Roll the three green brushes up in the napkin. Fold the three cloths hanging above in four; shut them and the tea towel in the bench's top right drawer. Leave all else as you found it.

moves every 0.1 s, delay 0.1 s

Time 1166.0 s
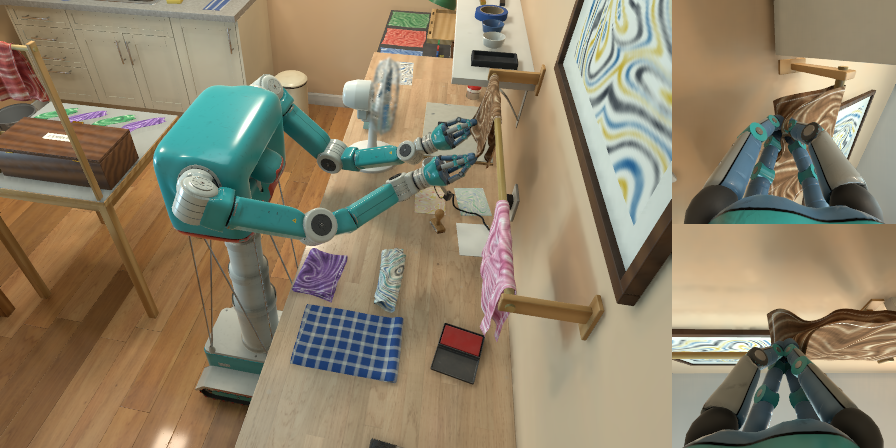C543 R580687517581443485475443578000t500495625i507500628m500507628r495500627e477718485 L591690564580442484474442577000t500505625i508500626m500492628r493500625e487743601

R493499499
hold
R499498501
hold
L498498500
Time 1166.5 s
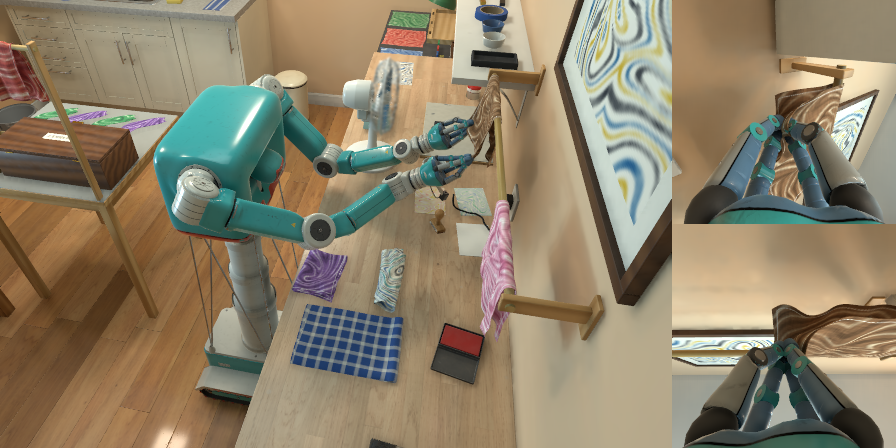C543 R578687517581444484475442577000t500495625i507500628m500506628r495500627e476721483 L589690565581444484475441577000t500505625i508500626m500492628r493500625e483746598

R498498500
hold
hold
hold
hold
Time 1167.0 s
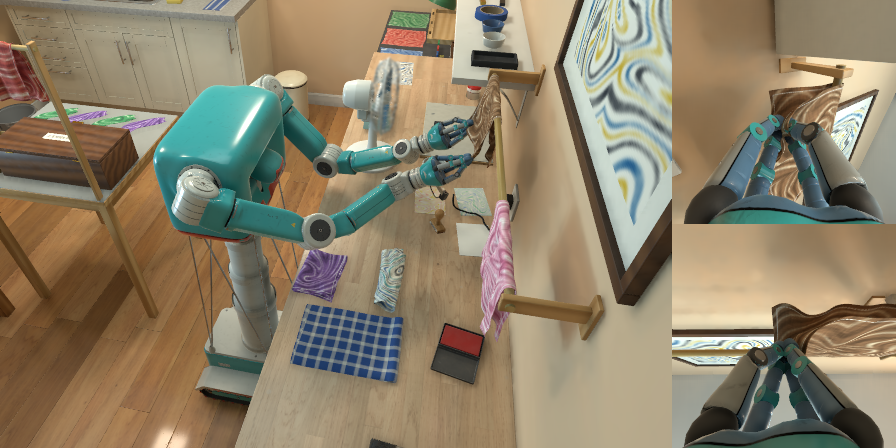C543 R578687517581444484475442577000t500495625i507500628m500506628r495500627e476721483 L589690564581444484475441577000t500505625i508500626m500492628r493500625e483746598

hold
hold
hold
B496500500
B485500500
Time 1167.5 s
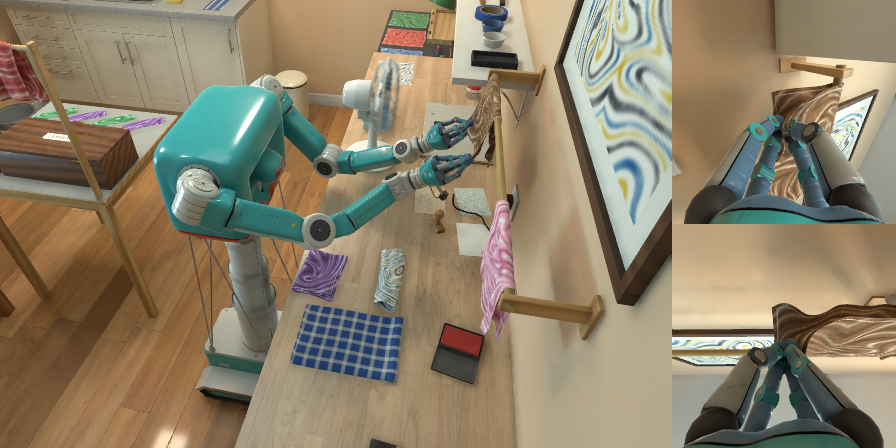C543 R578687517581444484475442577000t500495625i507500628m500506628r495500627e476721483 L589690564581444484475441577000t500505625i508500626m500492628r493500625e483746598

B470500500
B461500500
B461500500
B471500500
B486500500
